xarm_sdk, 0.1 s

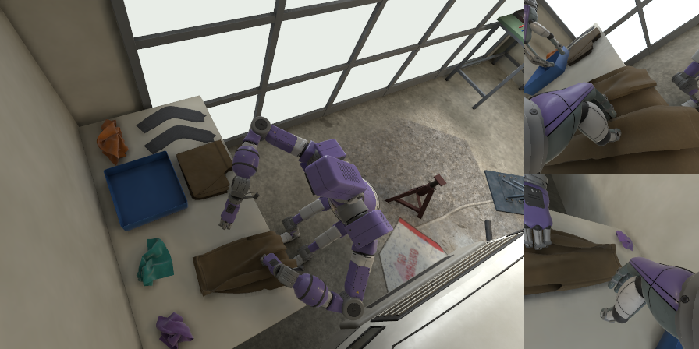R 540 -143 124, 0 -1 -100, 77 64 0, 41, tips 15 19 124, 21 75 125, 4 75 125, -13 75 122. L 434 110 22, -1 7 -100, -11 99 7, 25, tips 15 -28 124, 21 -67 125, 4 -69 125, -12 -67 122. Base. Camera 790 240 1469, -33 -36 -87, -88 45 15
right.set_servo_cartesian([539.7, -143.5, 123.7, -179.7, 0.3, 130.0])
right.set_gripper_position(363)
right.move_thumb(14.9, 19.0, 124.3)
right.move_index(21.1, 74.8, 125.1)
right.move_middle(3.8, 75.1, 125.2)
right.move_ring(-12.8, 75.1, 121.9)
left.set_servo_cartesian([433.9, 110.4, 21.5, 175.8, 0.1, -173.7])
left.set_gripper_position(217)
left.move_thumb(15.3, -28.1, 123.6)
left.move_index(21.0, -66.7, 125.0)
left.move_middle(3.9, -68.6, 125.1)
left.move_ring(-12.5, -67.0, 121.5)
base.move(0.0, 0.0, 0.0)

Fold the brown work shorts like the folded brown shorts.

right.set_servo_cartesian([539.8, -143.5, 123.7, -179.7, 0.3, 130.0])
right.move_thumb(14.8, 18.5, 124.3)
right.move_index(21.1, 75.1, 125.0)
right.move_middle(3.9, 75.3, 125.1)
left.set_servo_cartesian([434.0, 108.6, 21.5, 175.7, 0.1, -173.7])
left.set_gripper_position(0)
left.move_thumb(18.3, -56.6, 112.5)
left.move_index(20.0, -49.9, 119.5)
left.move_middle(3.9, -59.4, 122.1)
left.move_ring(-12.5, -62.7, 121.5)
